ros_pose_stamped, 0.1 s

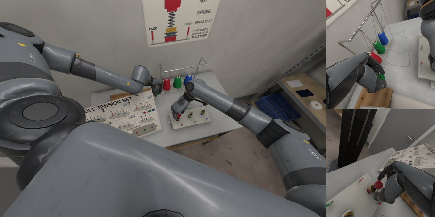R 420 42 104, -1 -2 -100, -79 61 -1, 21, tips 16 20 124, 26 72 125, 6 43 75, -13 40 67. L 487 214 161, -16 -7 -98, -98 16 15, 17, tips 17 -29 124, 25 -62 124, 6 -63 124, -13 -42 56. Base. Head 22 62. Camera 110 23 741, 44 17 -88, 37 -93 0
right_pose: {position: {x: 0.4205, y: 0.0421, z: 0.1042}, orientation: {x: 0.441, y: -0.898, z: 0.008, w: 0.008}}
right_gripper: {position: 0.0214}
right_thumb: {thumb_x: 0.0162, thumb_y: 0.0199, thumb_z: 0.1237}
right_index: {index_x: 0.0258, index_y: 0.0721, index_z: 0.1247}
right_middle: {middle_x: 0.0056, middle_y: 0.0435, middle_z: 0.0748}
right_ring: {ring_x: -0.0131, ring_y: 0.0402, ring_z: 0.0666}
left_pose: {position: {x: 0.4872, y: 0.2138, z: 0.1613}, orientation: {x: 0.648, y: -0.756, z: -0.026, w: 0.086}}
left_gripper: {position: 0.0167}
left_thumb: {thumb_x: 0.0169, thumb_y: -0.0294, thumb_z: 0.1235}
left_index: {index_x: 0.0249, index_y: -0.0619, index_z: 0.1244}
left_middle: {middle_x: 0.0056, middle_y: -0.0633, middle_z: 0.1243}
left_ring: {ring_x: -0.0135, ring_y: -0.0420, ring_z: 0.0564}
base: {forward: 0.0000, left: 0.0000, turn_left: 0.000}
head: {pan: 0.380, tilt: 1.083}

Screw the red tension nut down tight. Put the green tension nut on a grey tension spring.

right_pose: {position: {x: 0.4189, y: 0.0417, z: 0.1040}, orientation: {x: 0.441, y: -0.898, z: 0.004, w: 0.003}}
right_gripper: {position: 0.0186}
right_thumb: {thumb_x: 0.0172, thumb_y: 0.0239, thumb_z: 0.1237}
right_index: {index_x: 0.0258, index_y: 0.0701, index_z: 0.1247}
right_middle: {middle_x: 0.0056, middle_y: 0.0435, middle_z: 0.0750}
right_ring: {ring_x: -0.0133, ring_y: 0.0404, ring_z: 0.0658}
left_pose: {position: {x: 0.4871, y: 0.2139, z: 0.1613}, orientation: {x: 0.648, y: -0.756, z: -0.026, w: 0.086}}
left_gripper: {position: 0.0022}
left_thumb: {thumb_x: 0.0185, thumb_y: -0.0424, thumb_z: 0.1199}
left_index: {index_x: 0.0239, index_y: -0.0563, index_z: 0.1227}
left_middle: {middle_x: 0.0056, middle_y: -0.0564, middle_z: 0.1216}
left_ring: {ring_x: -0.0133, ring_y: -0.0416, ring_z: 0.0571}
base: {forward: 0.0001, left: 0.0000, turn_left: 0.000}
